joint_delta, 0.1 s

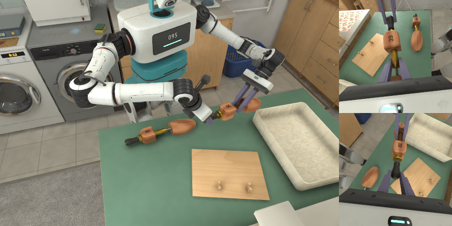R joints 98 44 -92 99 -66 67 -36, 478 -75 1019, 2 52 -85, 100 -3 0, 30. L joints 50 39 -36 97 -87 87 -49, 485 101 981, 2 -68 -73, -100 3 -5, 24. Torso joints 370. Base. Camera 851 -545 1687, -54 41 -74, 60 80 0

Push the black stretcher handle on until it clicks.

R497482499498492490515470 L499501502501503499499477 B500500500
